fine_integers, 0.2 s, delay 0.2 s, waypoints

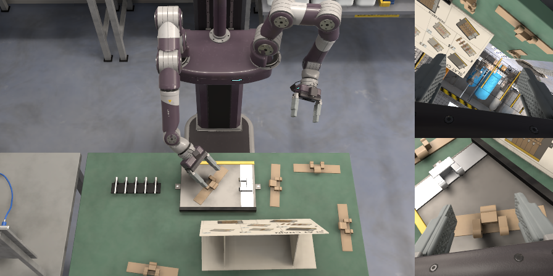R 542 -39 85, 44 64 -64, 83 -56 0, 77. L 304 343 142, 92 -15 -37, -3 90 -43, 94. Base. Camera 1378 -12 1775, -51 -2 -86, -1 100 -2
54158,-3913,8530,-22346,-11860,-10578,7700,30396,34253,14182,-3131,19512,-4246,9400,0,0,0

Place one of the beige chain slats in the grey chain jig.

54086,-4397,8392,-22662,-11560,-10580,7619,30437,34269,14129,-3128,19520,-4227,9400,-54,64,-2
